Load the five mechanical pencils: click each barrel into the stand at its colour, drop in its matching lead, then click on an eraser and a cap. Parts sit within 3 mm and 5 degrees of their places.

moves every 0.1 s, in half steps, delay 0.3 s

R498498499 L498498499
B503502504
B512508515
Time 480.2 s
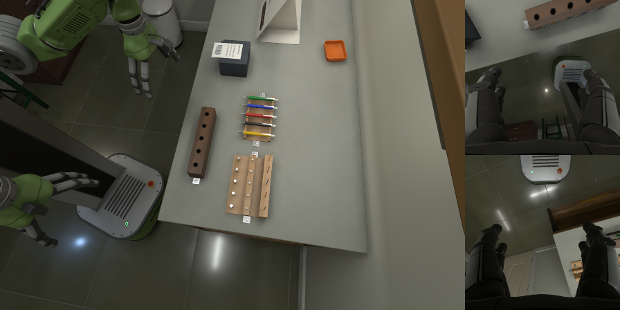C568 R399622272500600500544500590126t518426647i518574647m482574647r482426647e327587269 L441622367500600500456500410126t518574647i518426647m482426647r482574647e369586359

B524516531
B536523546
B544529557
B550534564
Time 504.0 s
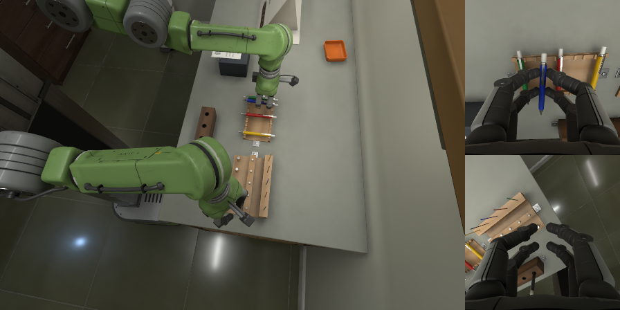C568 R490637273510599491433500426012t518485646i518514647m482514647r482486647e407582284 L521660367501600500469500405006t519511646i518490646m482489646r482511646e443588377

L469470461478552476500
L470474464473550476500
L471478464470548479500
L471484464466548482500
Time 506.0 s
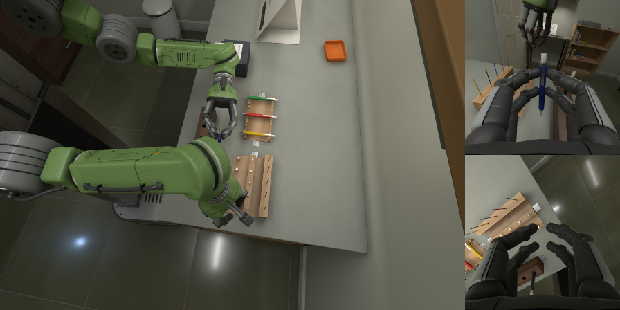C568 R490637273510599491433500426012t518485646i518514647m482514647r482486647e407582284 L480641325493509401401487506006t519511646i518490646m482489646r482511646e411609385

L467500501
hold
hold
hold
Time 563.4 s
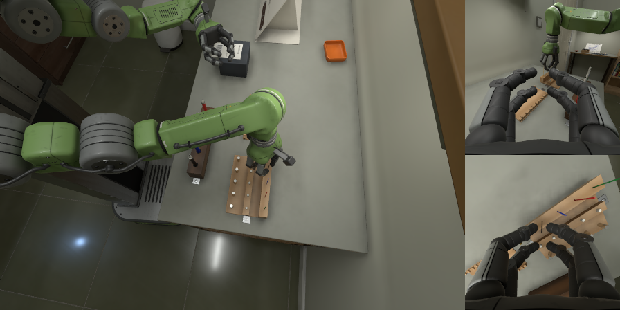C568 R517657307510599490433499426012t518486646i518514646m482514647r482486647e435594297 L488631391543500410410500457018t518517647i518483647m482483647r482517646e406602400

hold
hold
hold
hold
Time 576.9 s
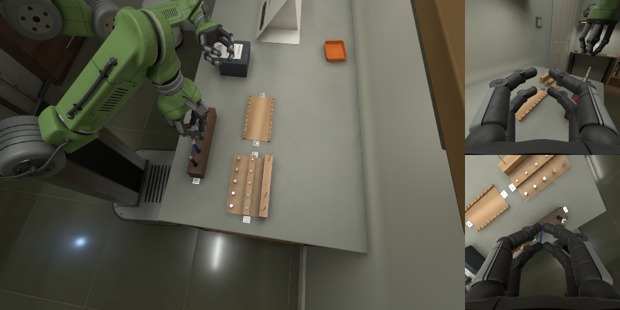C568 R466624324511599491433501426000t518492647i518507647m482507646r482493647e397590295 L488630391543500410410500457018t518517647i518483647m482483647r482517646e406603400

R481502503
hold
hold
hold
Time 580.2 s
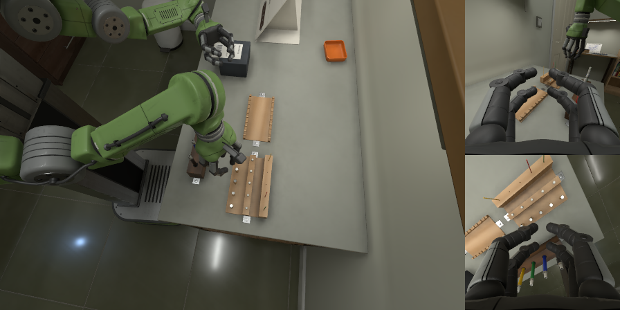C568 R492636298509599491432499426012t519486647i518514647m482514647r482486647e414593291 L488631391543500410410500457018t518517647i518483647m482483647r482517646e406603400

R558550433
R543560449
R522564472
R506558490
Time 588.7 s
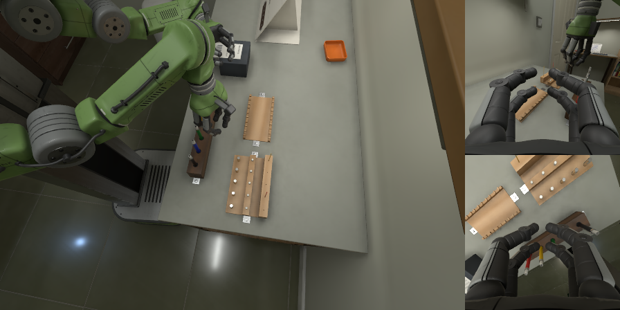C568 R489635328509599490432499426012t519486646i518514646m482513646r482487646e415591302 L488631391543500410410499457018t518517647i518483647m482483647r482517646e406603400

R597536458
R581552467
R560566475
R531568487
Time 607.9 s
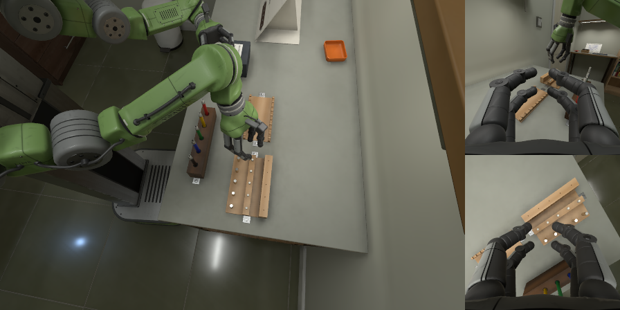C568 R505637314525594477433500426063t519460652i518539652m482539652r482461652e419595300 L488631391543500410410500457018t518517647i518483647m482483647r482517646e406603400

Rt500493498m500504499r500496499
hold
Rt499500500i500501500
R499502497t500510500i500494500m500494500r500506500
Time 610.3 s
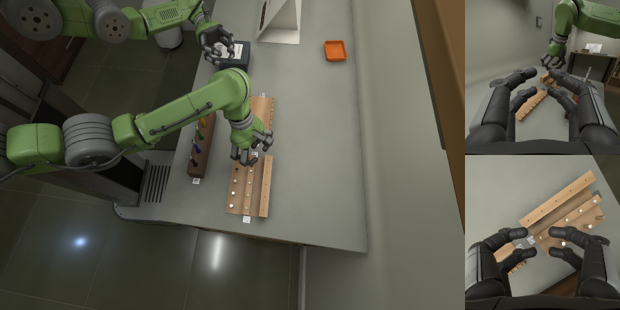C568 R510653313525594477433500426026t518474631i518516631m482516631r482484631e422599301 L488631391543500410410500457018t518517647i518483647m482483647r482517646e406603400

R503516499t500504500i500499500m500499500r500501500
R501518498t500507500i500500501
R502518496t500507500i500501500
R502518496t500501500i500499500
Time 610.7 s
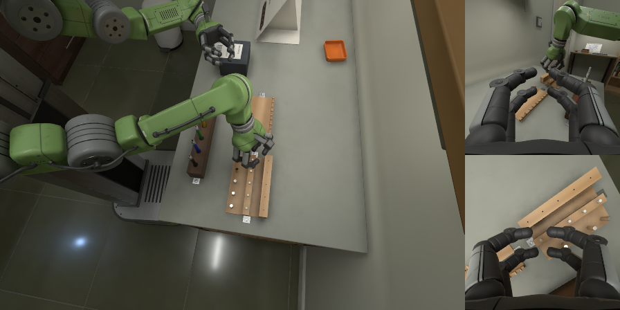C568 R511657313525594477433500426019t518478630i518514630m482514630r482486630e423599301 L488631391543500410410500457018t518517647i518483647m482483647r482517646e406603400

R501518498t500501500i500501500m500501500r500499500
R501518498
R501520498i500501500
R501518498t500501500
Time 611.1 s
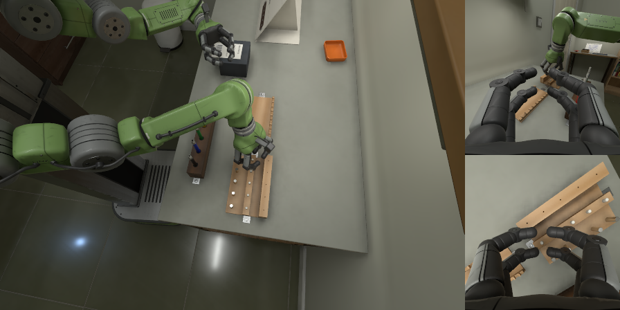C568 R512661313525594477433500426013t518485630i518513630m482513630r482487630e424600301 L488631391543500410410499457018t518517647i518483647m482483647r482517646e406603400

R499518497
R499516497
R498510499
R498506499
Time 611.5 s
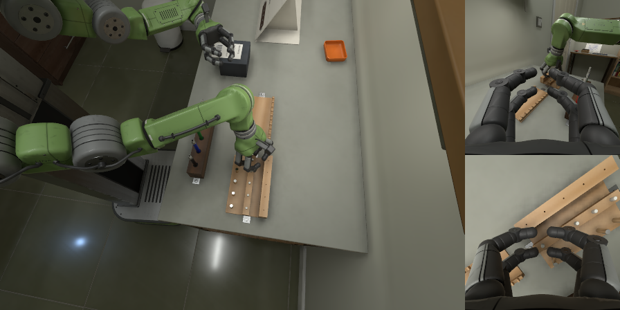C568 R512665313525594477433500426013t518486630i518514631m482514630r482486630e424601301 L488631391543500410410500457018t518517647i518483647m482483647r482517646e406603400

R496506498
R497506497
R499506497
R498504499
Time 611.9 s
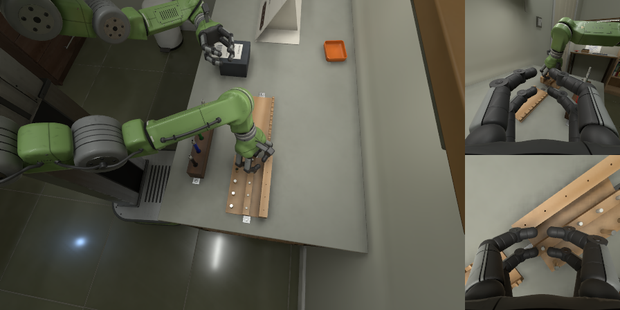C568 R512668313525594477433500426012t518486630i518514631m482514631r482486630e424601301 L488631391543500410410500457018t518517647i518483647m482483647r482517646e406603400

R498504499
R498504499
hold
hold
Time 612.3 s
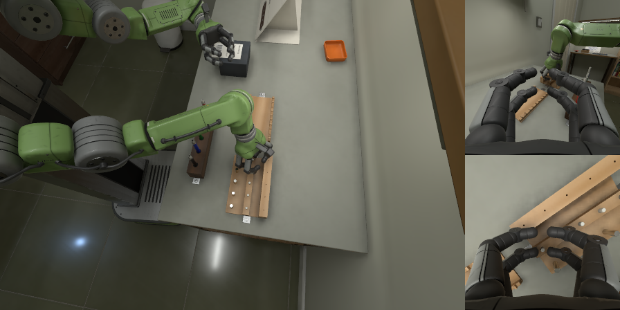C568 R512669313525594477433500426012t518486630i518514631m482514631r482486630e424601301 L488631391543500410410499457018t518517647i518483647m482483647r482517646e406603400

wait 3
Rt500505500i500495500m500495500r500505500
hold
Ri500495500m500495500r500505500
Rt500503500i500495500m500495500r500505500
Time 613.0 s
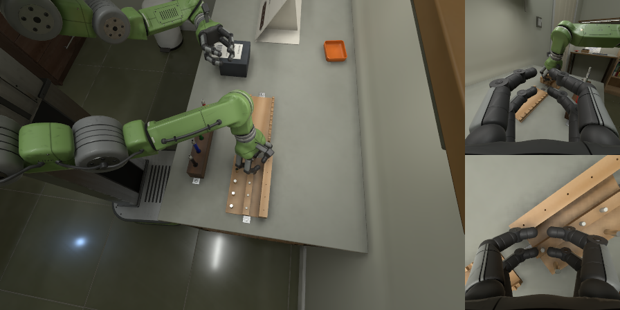C568 R513670313525594477433500426011t518487630i518514631m482514631r482486631e424601301 L488631391543500410410500457018t518517647i518483647m482483647r482517646e406603400

Rt500503500i500495500m500495500r500505500
Rt500503500i500495500m500499500r500501500
Ri500499500m500498499r500501499
Rt500501499i500497498m500495497r500505497
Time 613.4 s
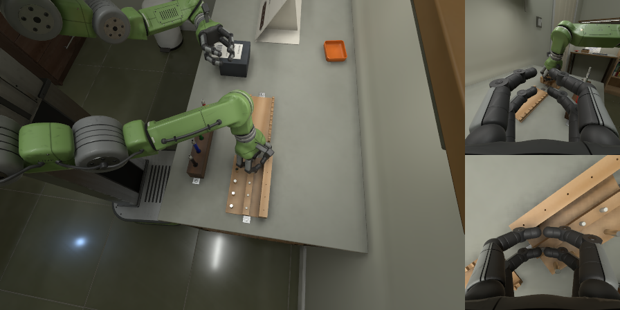C568 R513669313525594477433500426000t518492630i518507631m482509631r482491631e424601301 L488631391543500410410500457018t518517647i518483647m482483647r482517646e406603400

R499494497r500505497
R499482497
R498460499
R500434504
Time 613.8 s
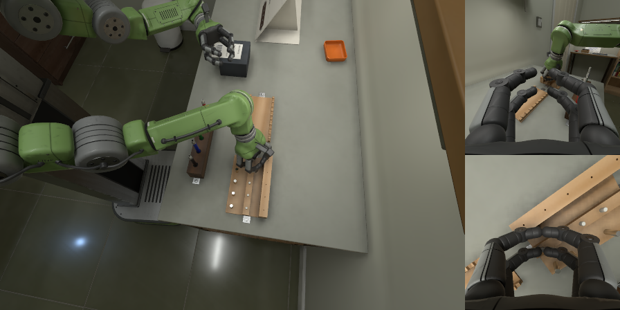C568 R512669313525594477433500426000t518493630i518506631m482509631r482491631e424601301 L488631391543500410410499457018t518517647i518483647m482483647r482517646e406603400

R496414514
R487404525
R474408541
R462416556
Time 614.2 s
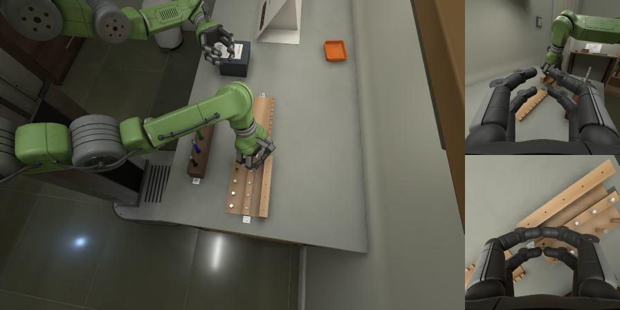C568 R513657314526594477433500426000t518493630i518506631m482509631r482491631e424599301 L488631391543500410410500457018t518517647i518483647m482483647r482517646e406603400

R452430564
R442442571
R436456575
R431466577
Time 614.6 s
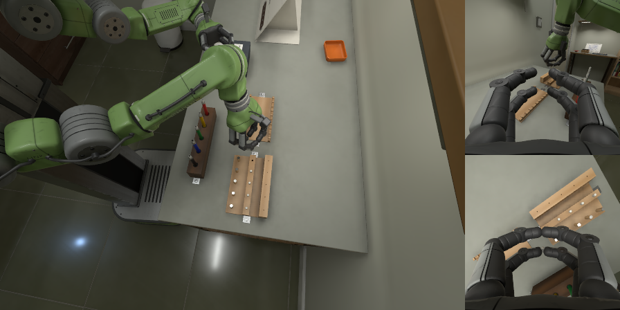C568 R506640324526594477433501426000t518493630i518506631m482509631r482491631e421595305 L488631391543500410410500457018t518517647i518483647m482483647r482517646e406603400

R427476576
R425486575
R426496569
R429504561
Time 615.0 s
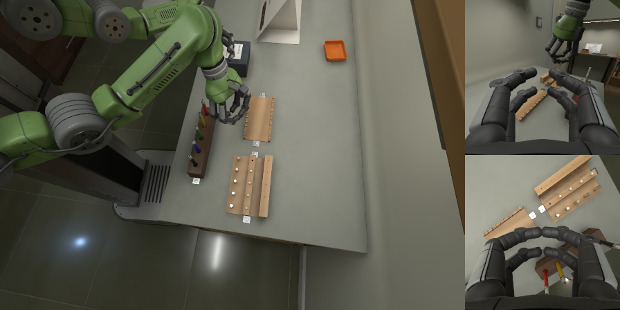C568 R493633340526594477433501426000t518493630i518506631m482509631r482491631e415592310 L488631391543500410410500457018t518517647i518483647m482483647r482517646e406603400

R437510547
R444514535
R456516523
R466516514500500500500
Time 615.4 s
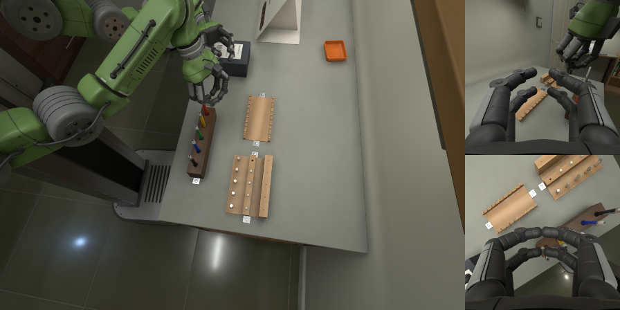C568 R479633353526594477433500426000t518493630i518506631m482509631r482491631e410593314 L488631391543500410410500457018t518517647i518483647m482483647r482517646e406603400

R478512506
hold
R496500498
hold
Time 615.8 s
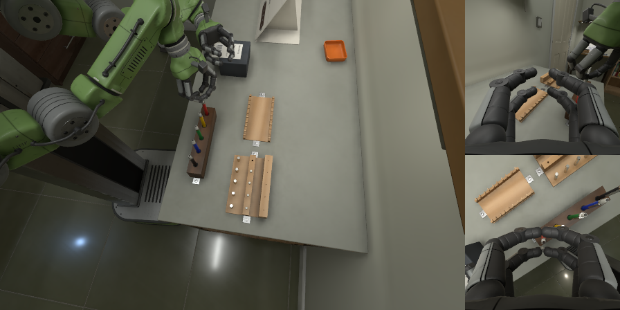C568 R472637357526594477433500426000t518493630i518506631m482509631r482491631e406595314 L488631391543500410410500457018t518517647i518483647m482483647r482517646e406603400

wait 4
R502500494
R506502490
R507504488
R506504490
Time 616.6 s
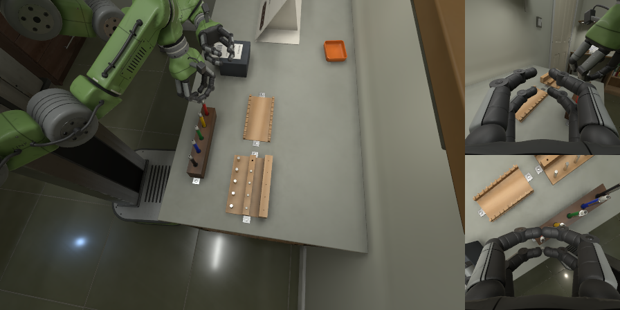C568 R472637357525594477433500426000t518493630i518506631m482509631r482491631e406595314 L488631391543500410410500457018t518517647i518483647m482483647r482517646e406603400

R503504493
R500502496
R499502497
R499504497
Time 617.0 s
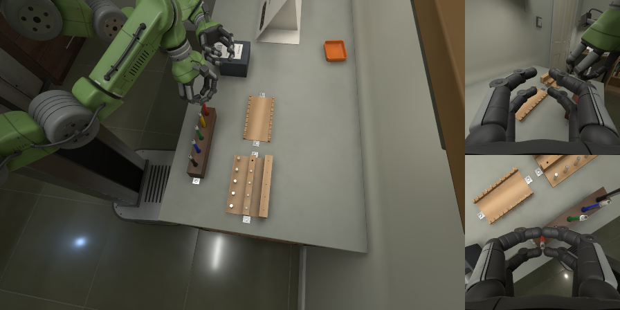C568 R473638355525594477433500426000t518493630i518506631m482509631r482491631e407595313 L488631391543500410410499457018t518517647i518483647m482483647r482517646e406603400

R499504497
R496504498
R496504498
hold
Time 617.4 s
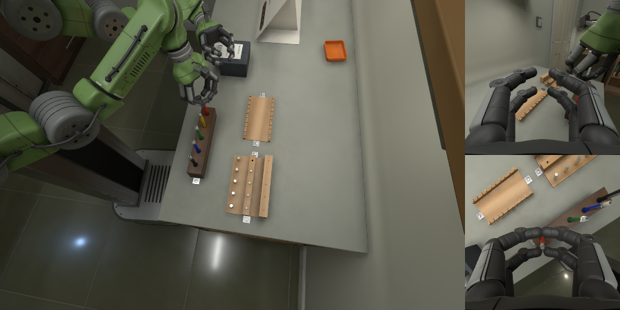C568 R473639355525594477433500426000t518493630i518506631m482509631r482491631e407596313 L488631391543500410410500457018t518517647i518483647m482483647r482517646e406603400

R499502497
hold
hold
hold
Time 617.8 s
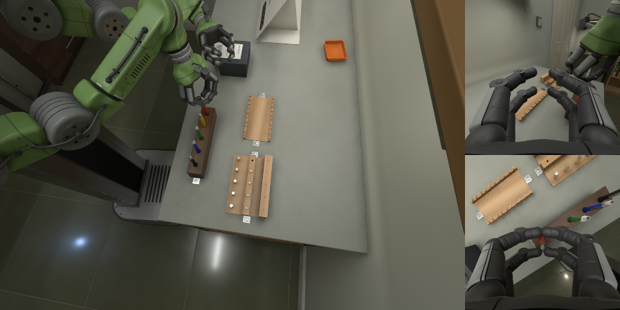C568 R473640355525594477433500426000t518493630i518506631m482509631r482491631e406596313 L488631391543500410410500457018t518517647i518483647m482483647r482517646e406603400

Rt500500499i500499499m500496498r500504498
Rt500497500i500502500m500500499r500500499
Rt500494500i500507500m500504499r500496499
Ri500508500m500505499r500495499
Rt500496500r500495500
hold
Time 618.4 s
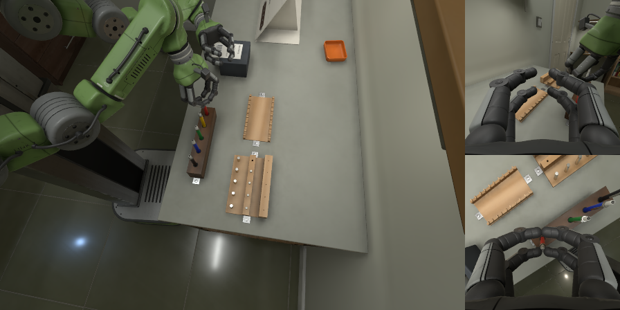C568 R473640355525594477433500426000t518491630i518507630m482509631r482491631e406596313 L488631391543500410410500457018t518517647i518483647m482483647r482517646e406603400

hold
hold
R498496499505500504500
R499494497514500514500
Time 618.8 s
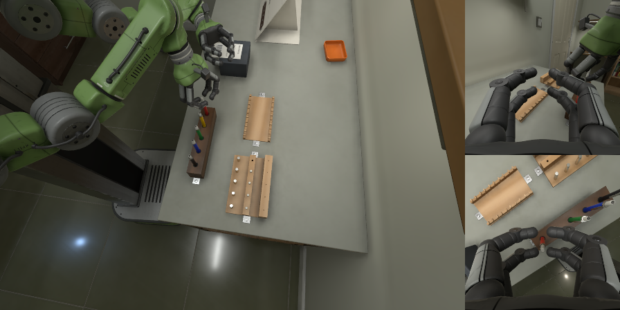C568 R473640355525594477433500426012t518486630i518514630m482514630r482486630e406596313 L488631391543500410410500457018t518517647i518483647m482483647r482517646e406603400

R498494495519500521500
R496498490522500524500
R491500485522500524500
R487502484522500524500
R488506486518500518500
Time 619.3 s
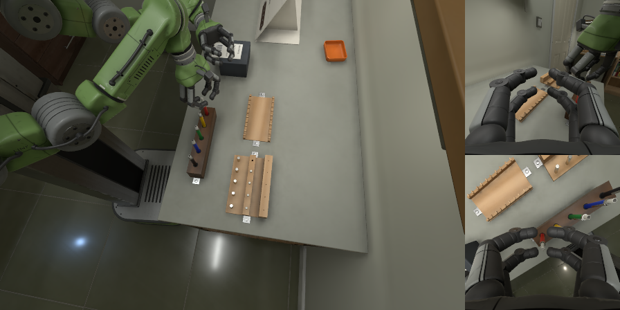C568 R473639354515598486433500426012t518486630i518514631m482514630r482486630e409595311 L488631391543500410410500457018t518517647i518483647m482483647r482517646e406603400

R492514492511500511500
R499520497
R500520500
R498520499r500499502
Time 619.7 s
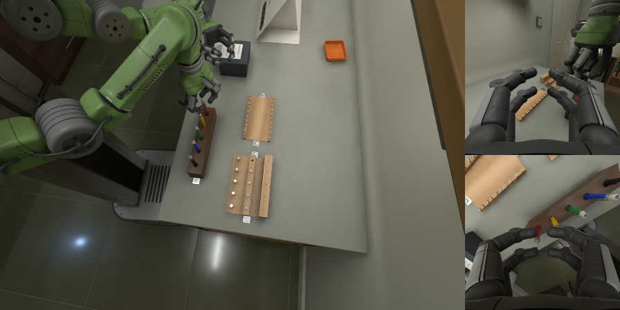C568 R471641352501600500433500426012t518486630i518514631m482514630r482486630e410596307 L488631391543500410410500457018t518517647i518483647m482483647r482517646e406603400

Rr500497504
Rr500496506
Rr500494508
hold
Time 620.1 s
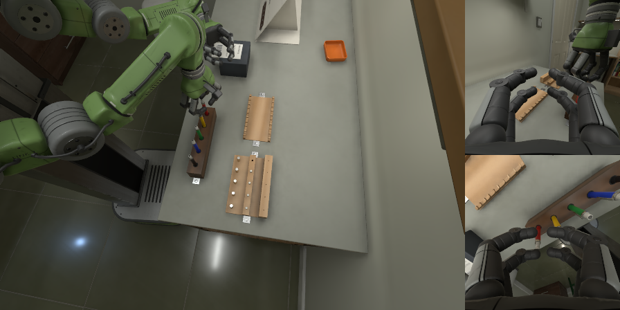C568 R471643353500600501433501426012t518486630i518514631m482514630r482490626e411597307 L488630391543500410410500457018t518517647i518483647m482483647r482517646e406603400

Rr500492509
Rr500491510
Rr500490510
R496504494r500489510
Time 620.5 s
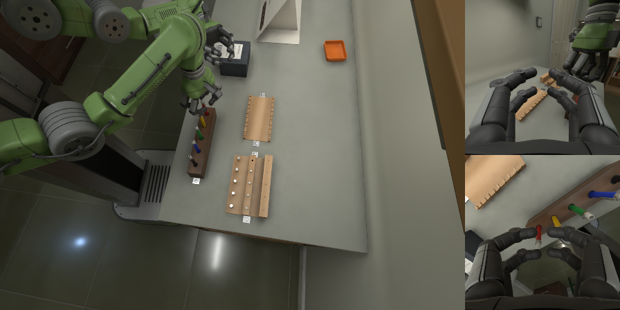C568 R471643353500600502433501426013t518486630i518514631m482514630r482490626e411597307 L488630391543500410410500457018t518517647i518483647m482483647r482517646e406603400

R496486494r500487510
R511476485494500498500r500487509
R536476471493500495500
R556482449492500492500r500499500
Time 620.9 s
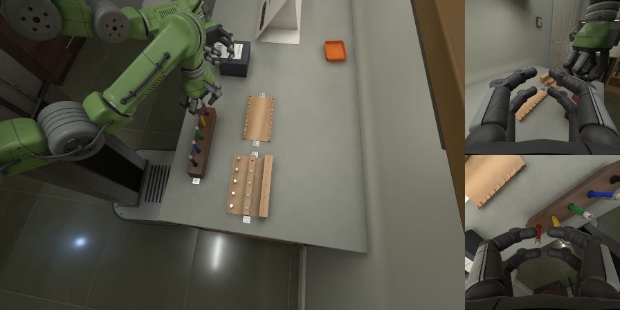C568 R471641353500600501433501426013t518486630i518514631m482514630r482486632e411596307 L488631391543500410410500457018t518517647i518483647m482483647r482517646e406603400

R563490431490500492500r500506495
R562498418491500490500r500508494
R560506412490500487500r500506495
R556514413490500487500
